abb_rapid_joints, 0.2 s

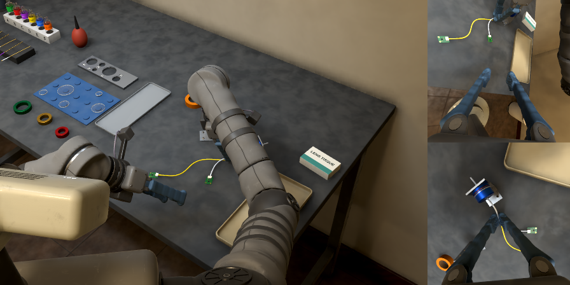R joints 54 23 -33 69 83 -142 -2, 656 -327 26, 6 -22 -97, -95 28 -12, 0. L joints 60 15 -70 107 -144 76 28, 477 -167 96, 20 -65 -73, -59 -67 44, 40. Camera -258 -198 968, 71 -7 -70, -11 -99 -2
T_ROB_R: MoveAbsJ [53.6,22.6,-32.7,69.3,83.1,-141.7,-1.9], vmax, fine, tool0;
T_ROB_R: g_MoveTo 0.2;
T_ROB_L: MoveAbsJ [59.6,15.4,-70.4,106.8,-144.4,76.3,28.5], vmax, fine, tool0;
T_ROB_L: g_MoveTo 40.0;

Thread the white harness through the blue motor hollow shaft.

T_ROB_R: MoveAbsJ [51.9,25.8,-28.7,73.3,85.6,-137.6,-8.3], vmax, fine, tool0;
T_ROB_R: g_MoveTo 0.0;
